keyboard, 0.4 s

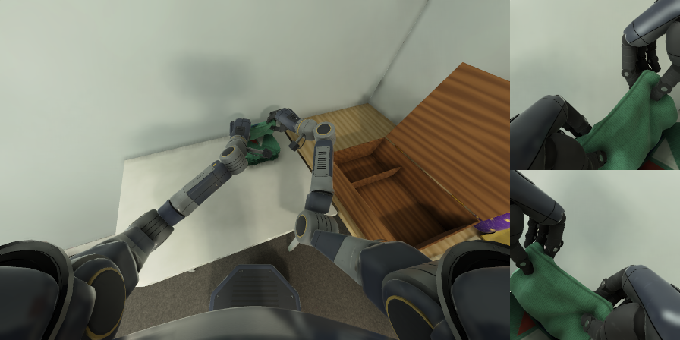R 73 477 574, -42 77 48, -54 -64 55, 2, tips 21 45 121, 22 63 125, 3 60 125, -13 57 122, -28 58 109. L -34 482 541, 3 77 64, -7 64 -76, 3, tips 14 -39 124, 16 -58 127, 4 -56 126, -13 -47 122, -28 -50 109. Base. Head 0 54. Camera 1419, 0 81 58, 100 0 0

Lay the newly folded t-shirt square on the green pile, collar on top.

R> d3 f8 s7 i1 x2 L> d2 f7 s6 i1 x3
